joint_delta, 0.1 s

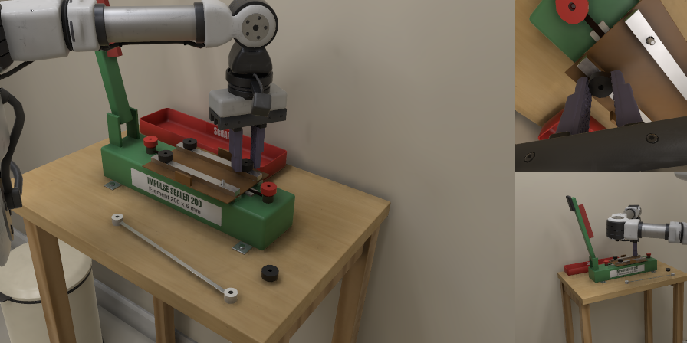R joints -52 94 87 106 85 92 74, 728 -14 95, 0 0 -100, -78 63 0, 22. Torso joints 597. Base. Camera 76 -327 487, 79 36 -49, 43 -90 5

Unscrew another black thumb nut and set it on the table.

R499502501501499497225478 B500500500
